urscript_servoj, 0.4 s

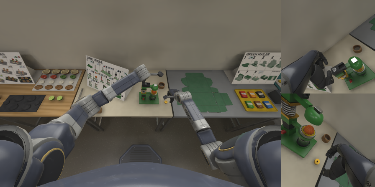R joints 63 22 -77 75 15 -45 12, 520 -241 103, -1 0 -100, 100 2 -1, 44, tips 15 18 124, 23 76 126, 6 77 125, -10 40 66, -21 40 59. L joints 4 49 -63 73 10 -75 57, 578 -21 261, 3 0 -100, -100 0 -3, 12, tips 17 -28 106, 17 -66 108, 6 -43 74, -10 -41 66, -22 -39 60. Torso joints 821. Base. Head 0 58. Camera 103 -1 847, 53 0 -85, 0 -100 0
servoj([1.0955, 0.3861, -1.3448, 1.3083, 0.2619, -0.7833, 0.2013]) # right
rq_move(139) # right
set_thumb([0.015, 0.018, 0.124]) # right
set_index([0.023, 0.076, 0.126]) # right
set_middle([0.006, 0.077, 0.125]) # right
set_ring([-0.010, 0.040, 0.066]) # right
set_little([-0.021, 0.040, 0.059]) # right
servoj([0.0752, 0.8473, -1.1083, 1.2656, 0.1810, -1.3049, 0.9999]) # left
rq_move(223) # left
set_thumb([0.017, -0.028, 0.106]) # left
set_index([0.017, -0.066, 0.108]) # left
set_middle([0.006, -0.043, 0.074]) # left
set_ring([-0.010, -0.041, 0.066]) # left
set_little([-0.022, -0.039, 0.060]) # left
set_torso([0.821])
set_base([0.000, 0.000, 0.0000])
set_head([0.0007, 1.0105])

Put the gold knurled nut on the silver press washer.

servoj([0.9152, 0.4085, -1.2831, 1.1190, 0.1984, -0.6448, 0.3454]) # right
set_thumb([0.015, 0.017, 0.124]) # right
set_little([-0.022, 0.040, 0.059]) # right
servoj([0.0761, 0.8474, -1.1081, 1.2694, 0.1814, -1.3081, 0.9997]) # left
set_middle([0.006, -0.044, 0.074]) # left
set_little([-0.022, -0.039, 0.059]) # left
set_base([0.000, 0.000, -0.0001])
